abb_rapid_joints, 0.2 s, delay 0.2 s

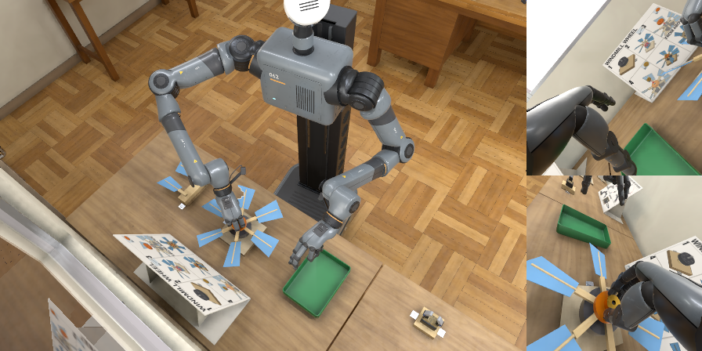R joints 72 57 -92 100 -110 28 -160, 504 -34 106, 0 0 -100, 66 75 0, 21, tips 17 28 123, 25 66 125, 6 65 125, -14 42 56. L joints -13 30 -8 130 19 -50 0, 526 264 177, 41 3 -91, -86 35 -37, 96, tips 17 13 122, 29 -106 123, 6 -107 125, -13 -41 67. Torso joints 681. Base. Camera 948 499 1397, -42 -36 -83, -52 85 -10
T_ROB_R: MoveAbsJ [72.5,56.9,-92.4,99.6,-109.9,28.1,-160.0], vmax, fine, tool0;
T_ROB_R: g_MoveTo 21.4;
T_ROB_R: Set_thumb [17.1,27.6,123.2];
T_ROB_R: Set_index [25.2,65.8,124.8];
T_ROB_R: Set_middle [5.6,65.2,124.5];
T_ROB_R: Set_ring [-13.5,42.2,56.5];
T_ROB_L: MoveAbsJ [-12.8,30.1,-7.9,129.6,18.5,-50.0,0.4], vmax, fine, tool0;
T_ROB_L: g_MoveTo 96.0;
T_ROB_L: Set_thumb [17.0,13.0,121.9];
T_ROB_L: Set_index [29.1,-106.0,123.5];
T_ROB_L: Set_middle [5.6,-106.9,124.6];
T_ROB_L: Set_ring [-13.1,-40.5,67.1];
Set_torso [680.9];
Set_base [0.0,0.0,0.0];

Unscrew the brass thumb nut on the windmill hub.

T_ROB_R: MoveAbsJ [72.5,57.2,-92.4,99.6,-109.5,28.1,-160.3], vmax, fine, tool0;
T_ROB_R: g_MoveTo 27.3;
T_ROB_R: Set_thumb [17.3,24.5,123.5];
T_ROB_R: Set_index [25.3,68.5,124.9];
T_ROB_R: Set_middle [5.6,67.6,124.7];
T_ROB_R: Set_ring [-13.4,42.3,56.4];
T_ROB_L: Set_thumb [16.8,12.6,122.0];
T_ROB_L: Set_ring [-13.0,-39.8,67.2];
Set_base [0.1,0.0,0.0];
